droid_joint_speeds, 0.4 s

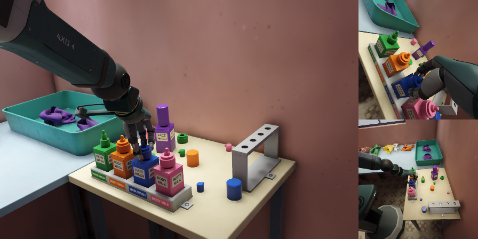R joints -18 1 123 18 -9, 510 155 915, 5 -8 -100, 91 42 1, 37, tips 15 21 124, 24 73 125, 6 73 124. Torso joints 469. Base. Camera 7 -395 1269, 71 61 -35, 63 -78 -7

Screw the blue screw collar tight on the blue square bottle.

[-0.12, -0.13, 0.35, -0.62, -1.52, 0.60, 0.000, 0.000, 0.000, 0.000, 0.000, 0.000, 0.000, 0.002, 0.002, 0.000, 0.000, 0.000, 0.000]
